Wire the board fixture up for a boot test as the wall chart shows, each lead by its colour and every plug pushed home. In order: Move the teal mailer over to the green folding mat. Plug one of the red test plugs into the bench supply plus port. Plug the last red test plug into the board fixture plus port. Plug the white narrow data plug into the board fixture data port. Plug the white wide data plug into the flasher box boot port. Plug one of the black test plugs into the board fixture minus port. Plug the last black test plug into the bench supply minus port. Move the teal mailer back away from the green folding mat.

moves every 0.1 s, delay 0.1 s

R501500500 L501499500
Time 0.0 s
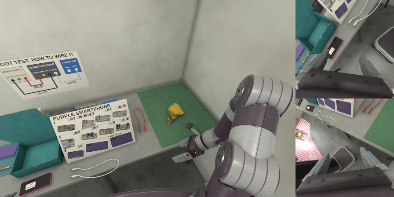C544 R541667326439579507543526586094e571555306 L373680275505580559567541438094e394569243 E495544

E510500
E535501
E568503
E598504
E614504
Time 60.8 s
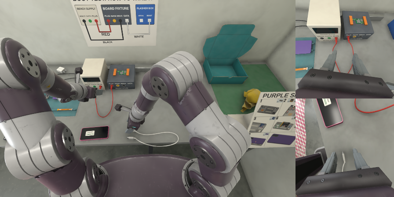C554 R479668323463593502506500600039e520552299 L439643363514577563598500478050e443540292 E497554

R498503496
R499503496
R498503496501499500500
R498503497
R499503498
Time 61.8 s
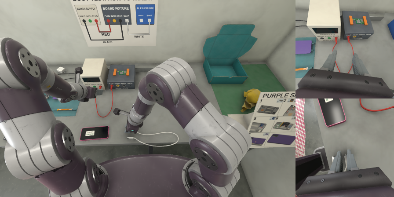C554 R477673321463593502504500600017e518557299 L439643363514577563598500478050e443540292 E497554

R500502500
R501502499
R501503499
R501503499
R501502499
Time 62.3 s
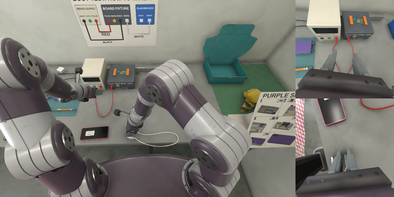C554 R477675322463593502504499600017e517558300 L439643363514577563598500478050e443540292 E497554

R501502499
R501502499
R501502499
R501499499
hold
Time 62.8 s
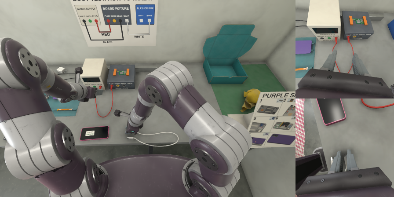C554 R477676322463593502504499600017e517559300 L438643363514577563598500478050e443540292 E497554

R500499500
hold
hold
hold
R501499499500500500483
hold
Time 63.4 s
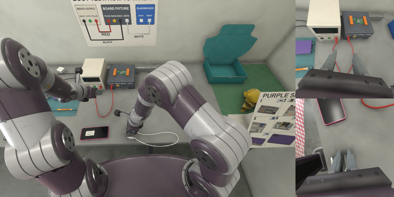C554 R477676322463593502504499600017e517559300 L439643363514577563598500478050e443540292 E497554

hold
hold
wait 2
R501495500499501501500
R502489501497504501500
R504482506494511501500
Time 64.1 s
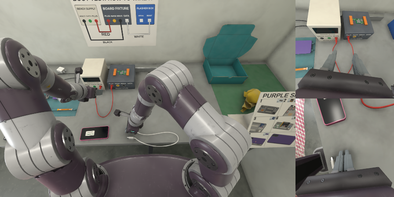C554 R477675322462593502505500600006e518558300 L439643363514577563598500478050e443540292 E497554

R506476511491518501500
R510477517488523503500
R513480522487526504500 L503499499500500500503
R514483526487526505500 L510498498499499497500
R514486527488526507500 L520497496499497492490
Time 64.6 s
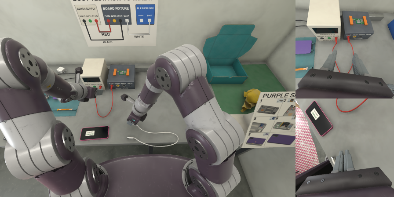C554 R481664329458591498538519590006e524550304 L439643363514577563598500478053e443540292 E497554

R515487528489526508500 L535497495498495486500
R515488529491526509500 L547497494497494482486
R515488530492526510500 L552498494497494480500
R515489530492526511500 L554499494498494478496
R515490531493526512500 L555500495498493477500
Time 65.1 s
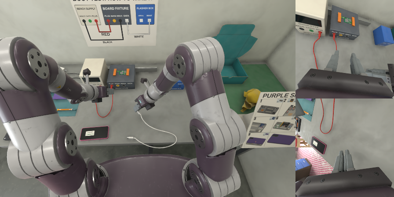C554 R489657346444583504570545556006e534550310 L458642360528574561596473488037e449539291 E497554

R515491531495526512500 L554502497499493478500
R515491531496526512500 L552505499500494478500
R515491530497525512500 L548508501500494479500
R512494524499519509500 L535508502500495484500
R508496516500513506500 L522507502501497489503
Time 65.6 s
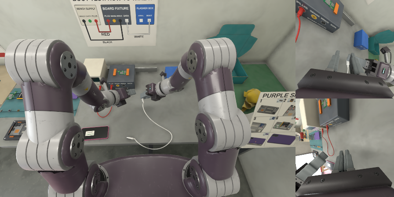C554 R497652364433570525574567513006e542553314 L487644360547560565578437501033e458544300 E497554

R504497507500507503500 L511504501501499494500
hold
R499499499 L500499499500500499496
hold
hold
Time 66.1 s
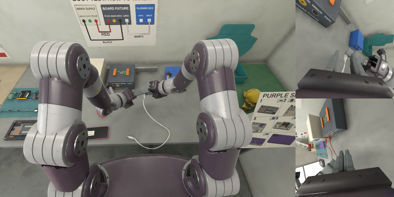C554 R499651368433566534571571504006e544553315 L493646360551555567571430504032e461548304 E497554

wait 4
R499499498
hold
hold
hold
L505502497501500500496
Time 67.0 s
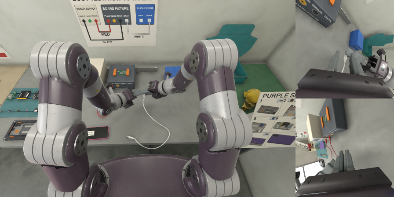C554 R499651368433566533571571504006e544553315 L493646360551554567571429504032e461548304 E497554

L510505495501500500491
Re500500501 L515509493e512508501
Re500500502 L518511493e515511500
Re500500502 L516511496e513511501
R500499499500500501500e500500503 L512510500500500500497e510510502
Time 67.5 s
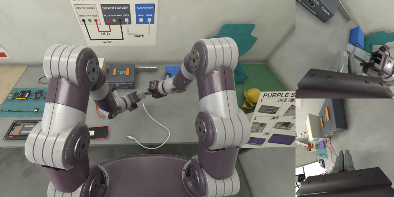C554 R499650368433566533571571504006e544552315 L499650358551554567571429503023e466551305 E497554

L508507501e506508502
Re500501501 L505504500e504505501
hold
hold
hold
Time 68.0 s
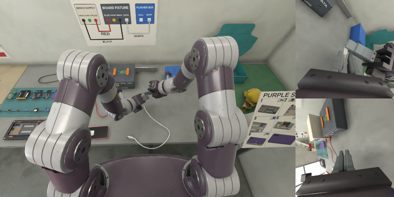C554 R499650368432565533570571503006e544552315 L503653359551554567571429503020e469555306 E497554

L500499500500500500480
hold
hold
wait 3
R500500499500500500540
R500500499500500500540
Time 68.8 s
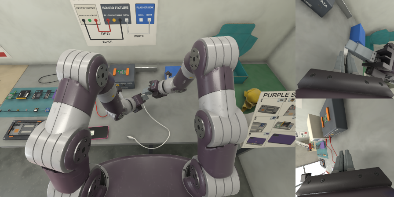C554 R499650368432565533570571504006e544552315 L503653359551554567571430503011e469554306 E497554

R500499499500500500536
hold
hold
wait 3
R503495500
R509491500501500499500
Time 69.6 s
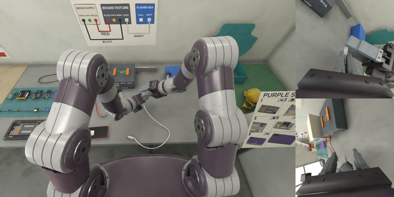C554 R499650368432565533570571503050e544552315 L503653359551554567571429503011e469554306 E497554

R518486500502500495500
R526483500504499490500 L499500499
R534484500507499483500 L494502501498497504500
R538487500510498478500 L489505505496494508500e501495493
R532493499509497480500 L487506506495494509500e501496492
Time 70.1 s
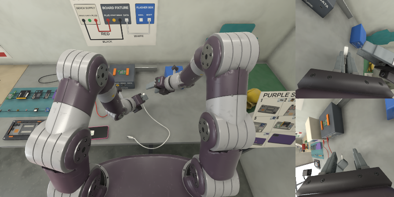C554 R511643369442572538580559509050e548545307 L502654359549556567572431505011e469554305 E497554

R523497498507498486500e501496492 L487506506494494508500e498500486
R518498499506498489500e501496499 L487505507494494508500e494507473
R517499498505498489500e501494494 L487506506494494509500e492516462
R518499497506498489500e500498496 L486506505494495510500e491524460
R522499497508497488500e501497496 L482509508493496513500e491534465
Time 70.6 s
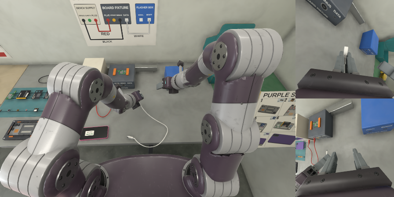C554 R524641368461580546592534519050e549539300 L495658364531569565581444520011e467557294 E497554

R528499497511496485500e502497497 L478512513492497516500e494539479
R530501497511496484500e502497496 L475514516494499520500e499531497
R524501497509496486500e502498497 L475513520498506523500e502522511
R517501498507497490500e501499498 L477512525503511524500e503520516
R509500499 L485510525506515521500e502521513
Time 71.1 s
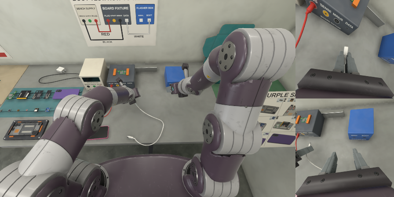C554 R538642368478577559596505529050e551538298 L484666372507582557594476524011e465573289 E497554

L491507523507515516500e501520510
L495504517506510510500e500514507
R499499498 L498501510504506505500
L500500504
hold
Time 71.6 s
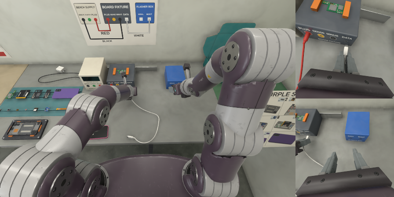C554 R540641368481576562595500530050e552537296 L479668383498577564600500503011e466580294 E497554

hold
hold
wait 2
R499498500
hold
hold
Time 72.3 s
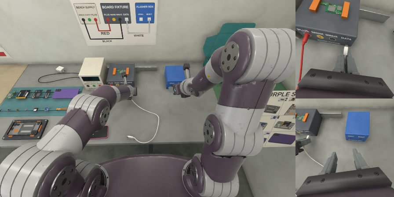C554 R540641368481577561595500530050e551537296 L479668383499577564600500502011e466580294 E497554

hold
L499500501
L498500503
L498500504500501500500
L497501504
L497500504
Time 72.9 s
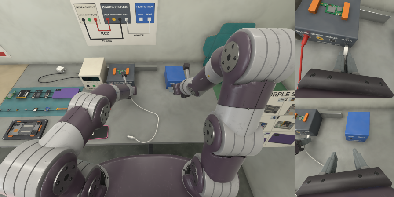C554 R540641368481577561595500530050e551537296 L478669385499577564600500501011e466580296 E497554

L499499504
L500499504
L500499505
L500499507
L500499508
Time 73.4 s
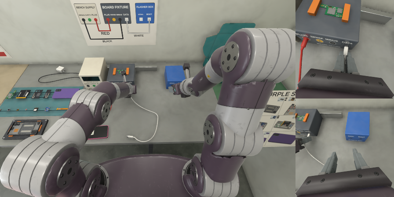C554 R540640368481576562595500530050e551537297 L478669387499577564600500501011e466580299 E497554

L500499509
hold
L500500500500500500500
L500499500
hold
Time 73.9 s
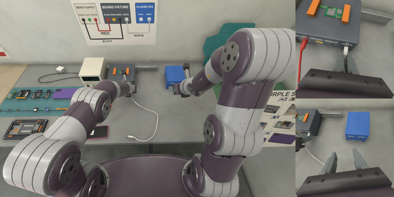C554 R540641368481577561595500530050e551537296 L478669388499577564600500501011e466580300 E497554

hold
hold
hold
L500499499501500500500
L500499498
hold
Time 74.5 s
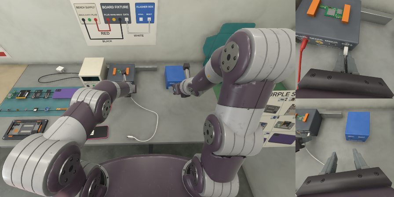C554 R540641368481577561595500530050e551537296 L478669388499577564600500501011e466580299 E497554

L500499497
hold
hold
L500499499
hold
hold
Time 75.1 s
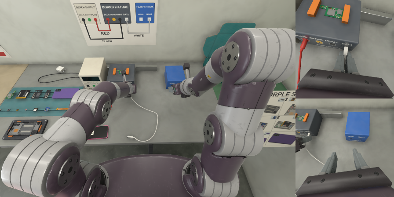C554 R540640368481576562595500530050e551537296 L478669388499577564600500501011e466581299 E497554

hold
L500499499500500500514
hold
hold
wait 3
R491501492499496500500 L500494496
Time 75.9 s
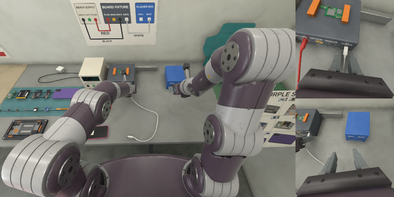C554 R540641368481577561595500530050e551537296 L478669388499577564600500501025e466580299 E497554

R481504483498491499500 L499489493500500500503
R470507473497486498500 L499481489500501500500
R461510466495482498500 L497474485500503500509
R456511463495479498500 L492470479500505500500
R455513462495478497500 L486469473500506500510
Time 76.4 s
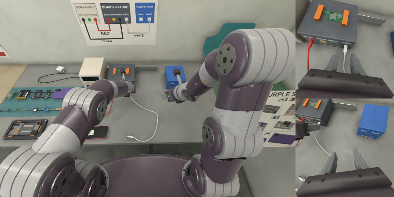C554 R528644357472580553588499548050e548536294 L478661383500577564600500499036e465573294 E497554

R456514461495479497500 L479470471500507500500
R456514461495479496500 L474472471499508500504
R457515462495478496500 L470475474499509500500
R458517463495478496500 L469478476499508500500
R458518464496478496500 L476484482499506500500
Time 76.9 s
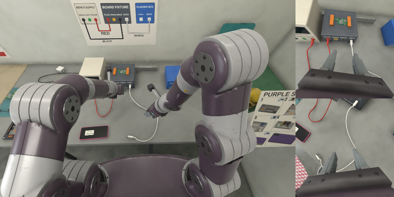C554 R504652337461587532562499579050e537538295 L466645369510576564599500485050e458553282 E497554

R458520465497478496500 L484490488499504500500
R460523468497479496500 L492496493
R464525472498480496500
R473523479498484497500
R483518487499489498500
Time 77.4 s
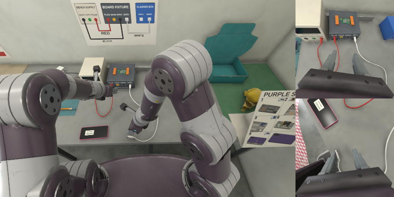C554 R481664319462592511526499597050e519545297 L458641363514577563598500479050e454546280 E497554

R492510494499494499500
hold
hold
hold
hold
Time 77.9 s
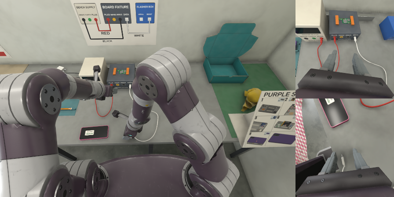C554 R477669316463593506516500599050e513549298 L458641363514577563598500479050e454546280 E497554

hold
hold
R501500499
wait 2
R501499500
hold
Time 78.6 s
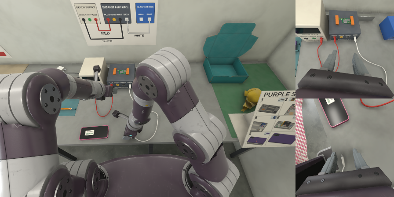C554 R477669316463593506516500599050e513550298 L458641363514577563598500479050e454546280 E497554

R501500498500499500469
R501500495
R501500494501499500500
R502500493500499500500
R502501494500499500500
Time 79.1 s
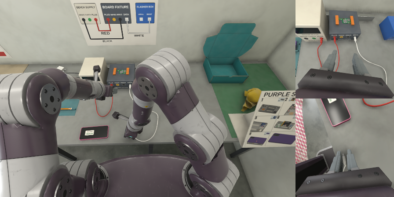C554 R477669314463593506515499599019e513550298 L458641363514577563598500479050e454546280 E497554

R501502496500499500500
R501503497
R501504498
R500505499
R500505500
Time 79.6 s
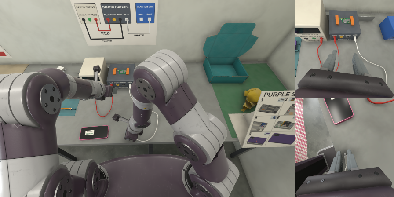C554 R477672313463593505514500599019e511551298 L458641363514577563598500479050e454546280 E497554

R501505500
R501504499
R501504499
R501503499
R500502499
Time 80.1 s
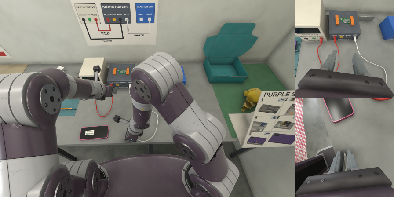C554 R477674313463593505514500599019e510553300 L458641363514577563598500479050e454546280 E497554

R500503499
R501499499
R500499500
hold
hold
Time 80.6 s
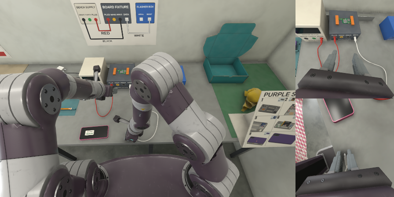C554 R477674313463593505514500599019e510553300 L458641363514577563598500479050e455546280 E497554

R501499499
hold
R500499499500500500481
hold
hold
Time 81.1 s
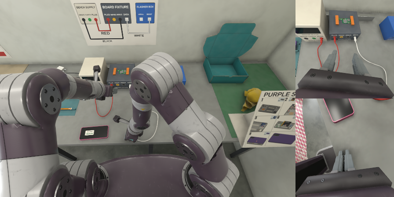C554 R477674313463593505514500599007e510553300 L458641363514577563598500479050e454546280 E497554

hold
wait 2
R501495500500501501500
R502489502498504501500
R504481508494510501500
R507476515491517502500
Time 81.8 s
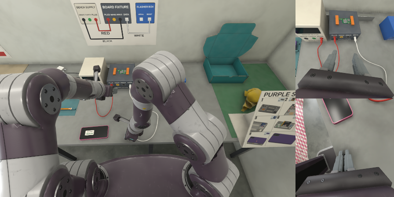C554 R477672313462593505516501599007e512552299 L458641363514577563598500479050e455546280 E497554

R511477523489521504500
R513480528488524505500
R514483532488525506500
R514485534489525508500 L502499499500500499503
R514487534490525509500 L509498497499498495500
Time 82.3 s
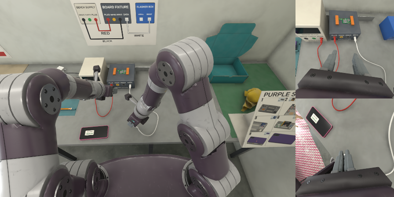C554 R484660328455589501555527579007e527546304 L458641363514577563598499479050e454546280 E497554

R514488534490525509500e511501508 L517497495498496491492e502493504
R514489535491525510500 L530496492497495483500e503492505
R514489536493525512500e510503509 L541496490497493477496e504493505
R514490537494524512500 L545498491497491474500e505498506
R515491537495524513500 L546500493498491473500e506504509
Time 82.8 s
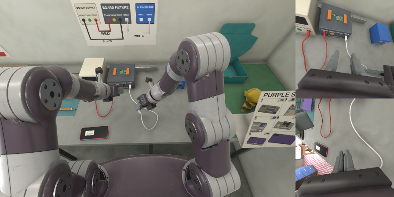C554 R490654346442581509575549544007e535547310 L470640360527574561596475488038e456543281 E497554

R515491538497525513500 L545503497499492473500
R514492535498523512500 L541506500500492474500
R511493527499518509500 L531507501500494479500
R507495518500512506500 L519506502501496486503
R503497508500506503500 L509504501501498492500
